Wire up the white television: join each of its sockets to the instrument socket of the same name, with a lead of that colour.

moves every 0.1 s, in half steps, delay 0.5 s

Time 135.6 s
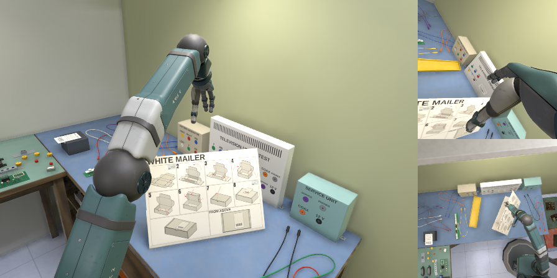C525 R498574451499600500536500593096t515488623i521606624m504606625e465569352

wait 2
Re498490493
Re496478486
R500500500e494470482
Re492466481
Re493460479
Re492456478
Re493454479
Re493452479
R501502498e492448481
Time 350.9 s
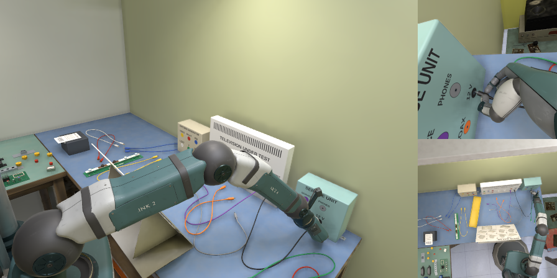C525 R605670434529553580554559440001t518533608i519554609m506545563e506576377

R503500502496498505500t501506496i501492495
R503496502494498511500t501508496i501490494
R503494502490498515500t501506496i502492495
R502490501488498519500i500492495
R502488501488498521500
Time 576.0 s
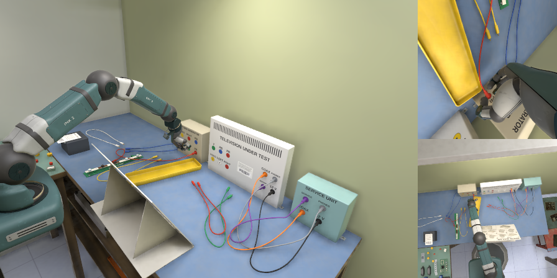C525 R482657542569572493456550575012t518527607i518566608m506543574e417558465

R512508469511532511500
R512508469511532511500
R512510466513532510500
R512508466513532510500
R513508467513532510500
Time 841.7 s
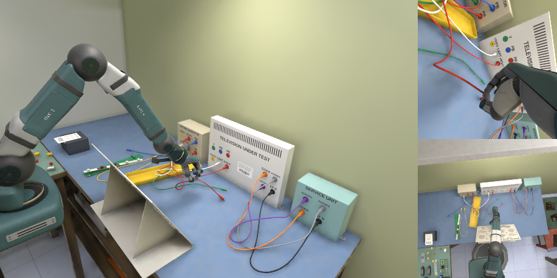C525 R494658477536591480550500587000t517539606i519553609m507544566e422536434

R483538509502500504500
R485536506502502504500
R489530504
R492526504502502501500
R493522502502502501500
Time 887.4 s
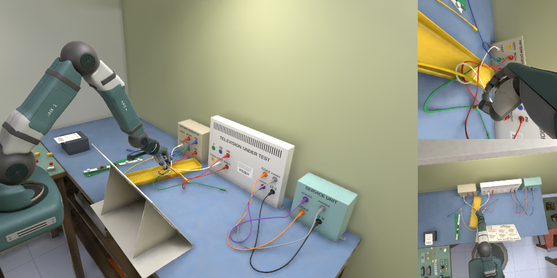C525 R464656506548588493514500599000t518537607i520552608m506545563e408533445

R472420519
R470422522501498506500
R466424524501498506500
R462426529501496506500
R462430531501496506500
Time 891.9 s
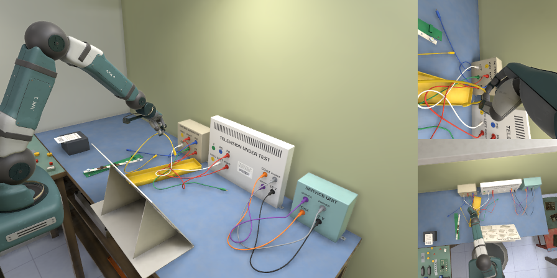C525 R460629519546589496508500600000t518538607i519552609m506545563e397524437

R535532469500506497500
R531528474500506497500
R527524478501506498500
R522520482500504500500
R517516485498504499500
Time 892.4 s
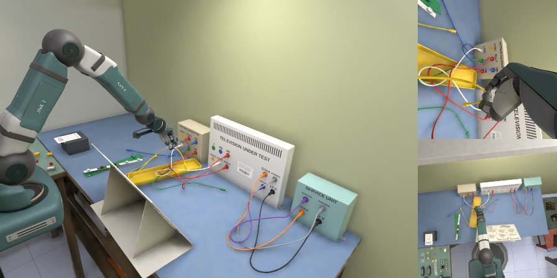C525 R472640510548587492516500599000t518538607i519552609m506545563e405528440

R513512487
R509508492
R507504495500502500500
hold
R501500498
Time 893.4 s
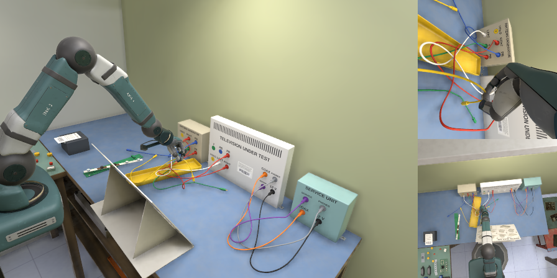C525 R480648503549587489522500598000t518538607i519552609m506545563e411532441

hold
R504502498
R507504498
R508506496500502500500
R509506495
R509508495500502500500
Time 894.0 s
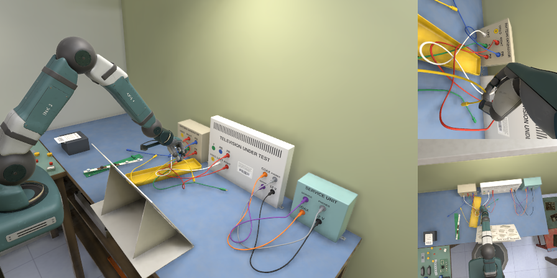C525 R480648503549587489522500598000t518538607i519552609m506545563e411532441

R508510496500502500500
R508512496
R508512496
R505514497
R500516497
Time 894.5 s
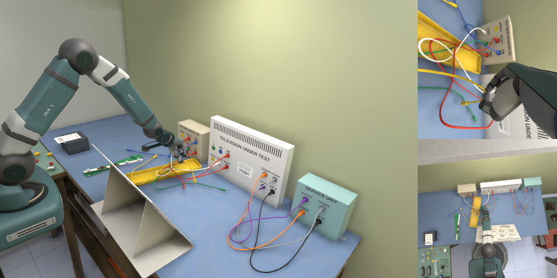C525 R482649502549587488523500597000t518538607i519552609m506545563e413533441

R494516498
R490518500
R484520500
R482522501500498500500
R478524503500498500500
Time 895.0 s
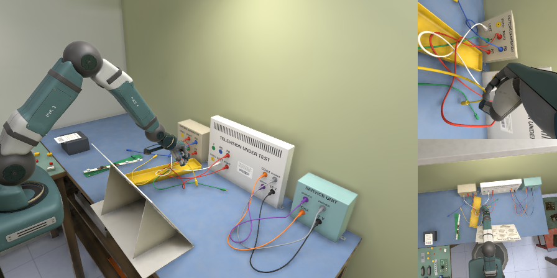C525 R484653501549587488524500597000t518538607i519552609m506545563e415536442

R475526503500496500500
R473526502
R473528502500498503500
R473530505500498503500
R476532504500498503500
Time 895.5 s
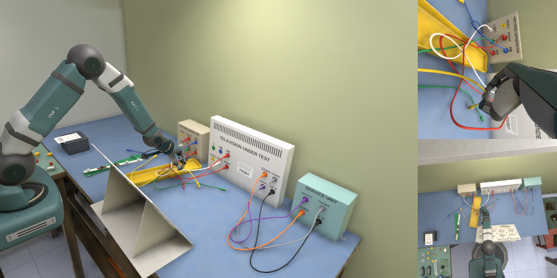C525 R480658501549587488523500597000t518538607i519552609m506545563e416538445

R479530504
R480530502500498503500
R482526504
R485524503500500503500
R490520503
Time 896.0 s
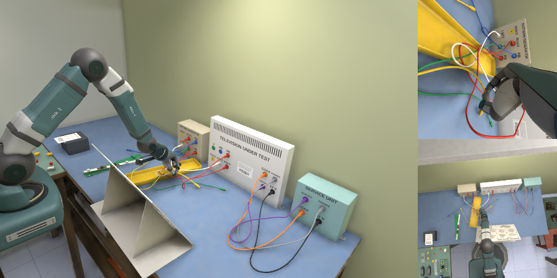C525 R473666502548587490520500598000t518538607i519552609m506545563e416541449

R493516502502500501500
R494514501
R496510499
R497506500500500503500
hold
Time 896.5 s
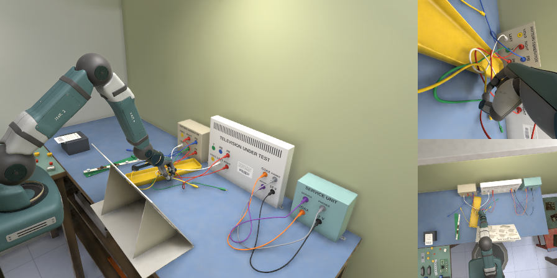C525 R469673503546589491520500598000t518538607i519552609m506545563e418545452

hold
R500500500500500500500
hold
hold
hold
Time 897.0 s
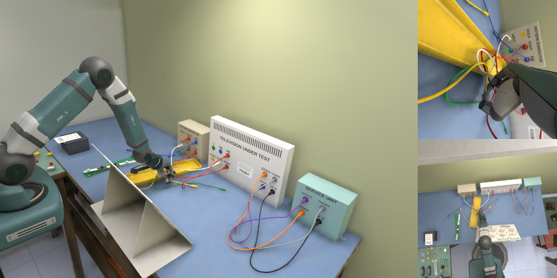C525 R467676503545589491520500598000t518538607i519552609m506545563e418546453

hold
Rt500505497i501495496m500500501
Rt500500499i500502498m500498503
Rt500494500i499509499m500500506
Rt500492502i499512500m500499506
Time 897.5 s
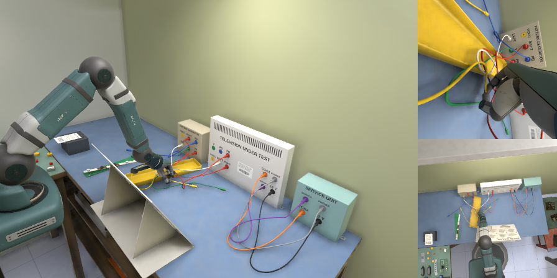C525 R467676503544589491520500598000t518538607i519552609m506545563e418546453

Rt500491502i499510500m500500505
Rt499496500i499505500m500500502
Rt500499499m500500505
hold
hold
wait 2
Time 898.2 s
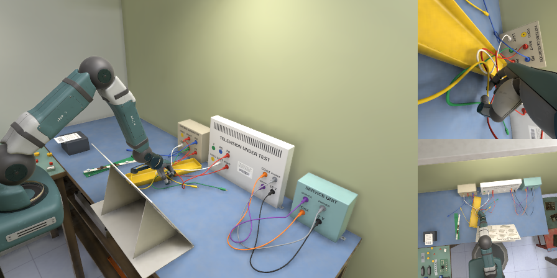C525 R467676503544589491520500598009t518530608i518564608m506543570e418546453

hold
R497494500
R492480501500498500500
R489464501
R490450503i500499500
R493446502
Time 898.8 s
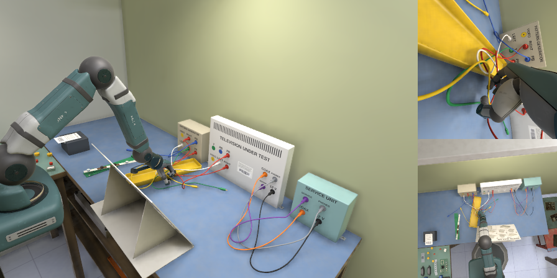C525 R467676503544589491520500598010t518530606i517565608m507543574e418546453

R497446500
R500460500500500500500
R500482500
R502496501
hold
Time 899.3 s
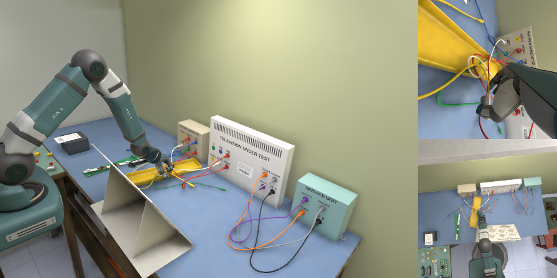C525 R465666503545589491519500598010t518530606i518564608m507543574e413539449

hold
hold
hold
hold
R501500498
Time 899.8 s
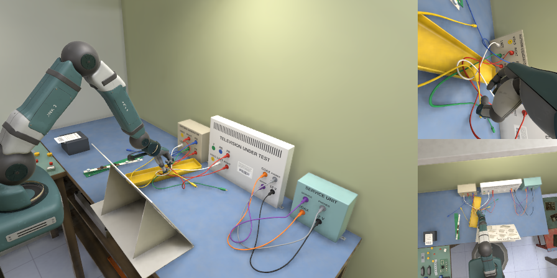C525 R465661503544589491519500598009t518530606i518564608m507543574e411536446

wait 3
R529506505500506503500t500501500i500499500
R561510510502512504500
R581514510501516506500
R587518505502518507500
R586526494503518505500
R579534484502518504500
R568538475502518504500
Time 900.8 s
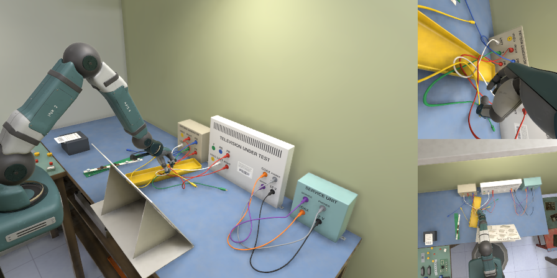C525 R472662504543590490523500597009t518530606i518564608m507543574e414538447

R555536472502514504500
R532522482502508501500
hold
hold
R500498497
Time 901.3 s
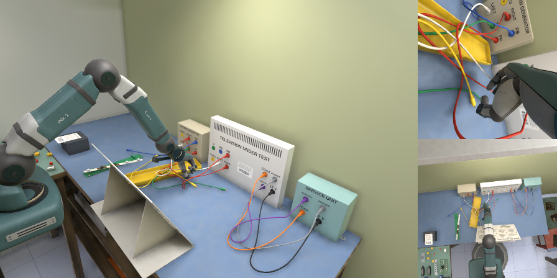C525 R493670502535592485539500592008t518530606i518563608m507543574e426549448

R498502499
R490510500498496496500
R482520501498490493500
R482526501498490493500
R486528502498492496500
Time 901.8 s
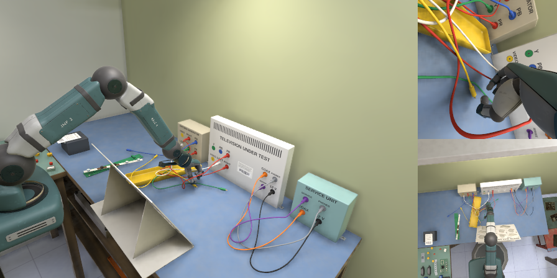C525 R497673500534593484543500590008t518530606i518563608m507543574e429552448

R492526501
R497518500
R497510500
R498504499500500500500
hold
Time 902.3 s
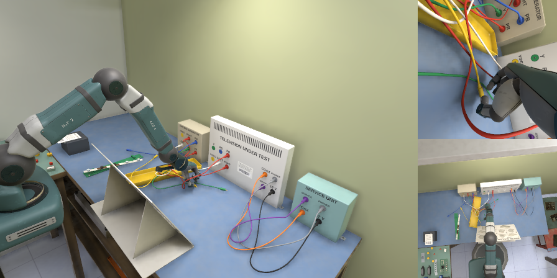C525 R494678500539591484537500593008t518530606i518563608m507543574e429554450

R500502500
Rt500504500i501495500
hold
Rt500504500i501495500
R498502499i501495500
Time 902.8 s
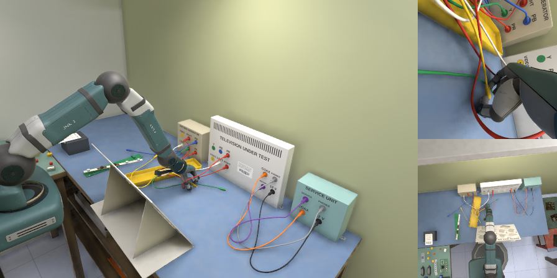C525 R493681500539591485537500593008t518530606i518564608m507543574e430556451

Rt500502500i501495500
Rt500502500i501495500
Rt500501498i500497498m500500499
Rt501506496i501493496m500500497
Rt501510494i502489493
